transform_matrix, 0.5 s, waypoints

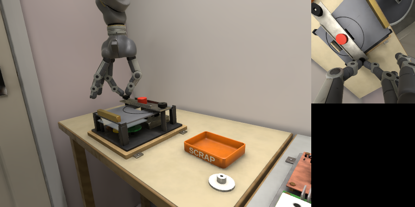R 585 66 925, 1 -1 -100, -58 81 -1, 2, tips 0 -14 176, 30 98 175, 0 11 178, -30 97 175. Camera 138 -383 1028, 79 56 -25, 57 -82 -7
matrix: -0.812 -0.584 0.006 0.585 -0.584 0.812 -0.008 0.066 0.000 -0.010 -1.000 0.925; gripper: 0.002; thumb: 0.000 -0.014 0.176; index: 0.030 0.098 0.175; middle: 0.000 0.011 0.178; ring: -0.030 0.097 0.175

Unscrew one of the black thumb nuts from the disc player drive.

matrix: -0.137 -0.991 -0.003 0.583 -0.990 0.137 -0.006 0.064 0.007 0.003 -1.000 0.924; gripper: 0.000; thumb: 0.000 -0.010 0.174; middle: 0.000 0.003 0.175; ring: -0.030 0.098 0.175
